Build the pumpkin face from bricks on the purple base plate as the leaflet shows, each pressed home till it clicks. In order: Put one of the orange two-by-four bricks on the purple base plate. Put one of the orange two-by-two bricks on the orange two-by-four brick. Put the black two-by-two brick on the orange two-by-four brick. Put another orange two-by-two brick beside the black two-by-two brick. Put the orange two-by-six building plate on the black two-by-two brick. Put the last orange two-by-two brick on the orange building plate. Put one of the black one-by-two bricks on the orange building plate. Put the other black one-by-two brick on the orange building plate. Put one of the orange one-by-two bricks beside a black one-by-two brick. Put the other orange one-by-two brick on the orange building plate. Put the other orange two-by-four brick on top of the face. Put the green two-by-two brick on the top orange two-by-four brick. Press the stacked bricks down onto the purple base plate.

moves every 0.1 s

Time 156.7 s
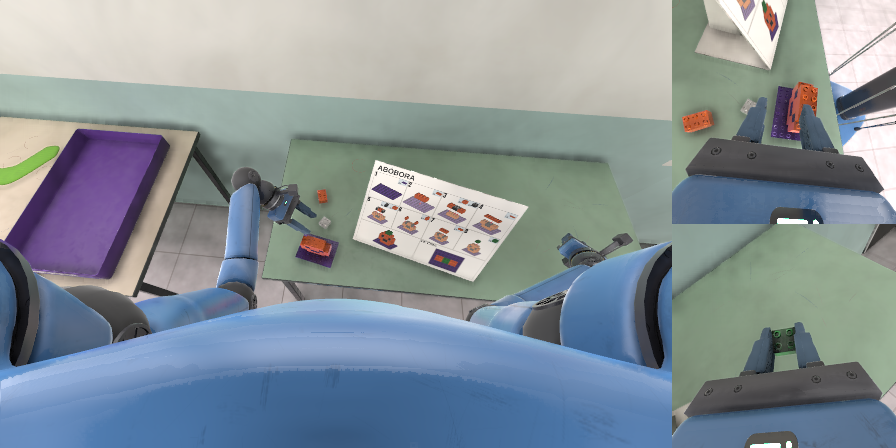C565 R678690325549563560577501436031e576646259 L477692341567571478468500405047e442648272

R483453518500497501500 L481497547
R482453517501497501500 L482497546
R481454517501496502500 L483497542
R479455517501495502500 L485497536
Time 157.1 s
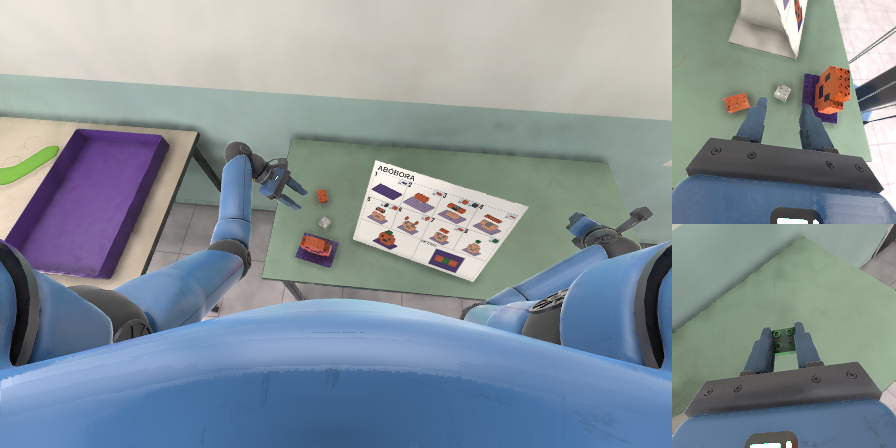C565 R669669332545564563580503440031e573647259 L469691360567570478468500405047e439639293

R474458517501494501500 L489498525
R468463517501492501500 L493499515
R461468516501490501500 L497499507
R455473515501488501500
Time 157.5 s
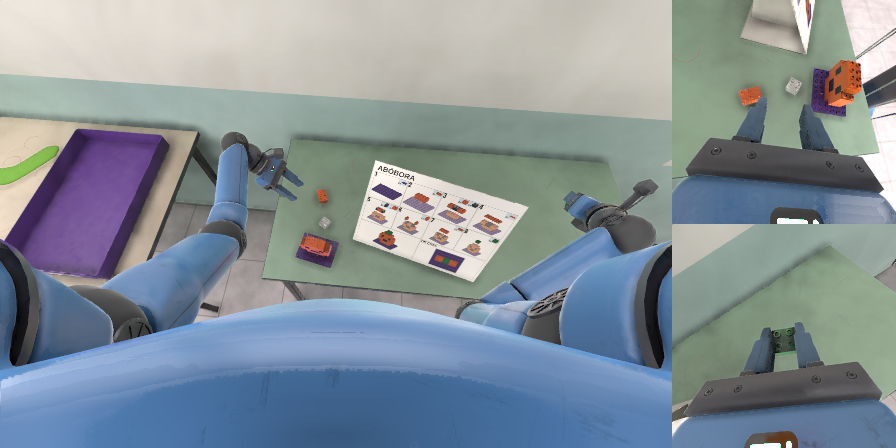C565 R654654339536563569587505450031e571647260 L467690367567571478468500405047e437634301

R451479513501486500500
R449484512502485500500
R447488511502484501500
R446491511502484500500
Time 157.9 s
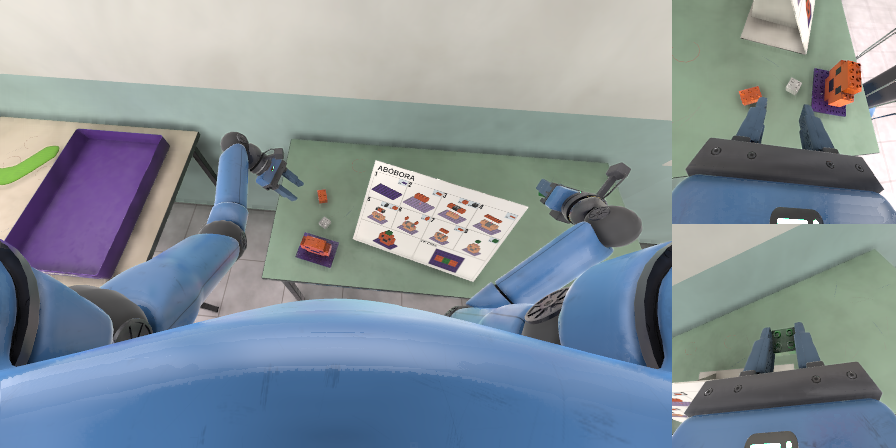C565 R631647345520562576595506471031e565649258 L467690367567571478469500405047e437634301

R446493511502484500500
R446494511502483500500
R446496512503483500500
R445498512503484499500
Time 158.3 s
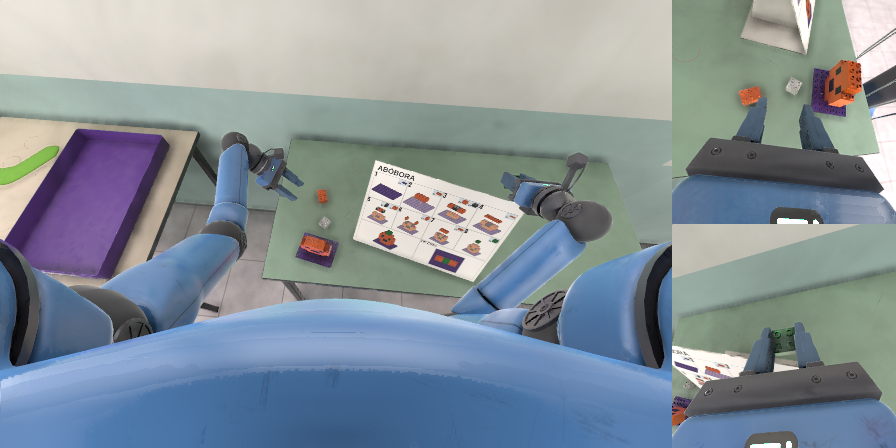C565 R607644350501559581600505495031e558650255 L467690367567571478469500405047e437634301

R445499511503483499500
R445500509503483500500
R444501506502483500500
R444501502501483500500
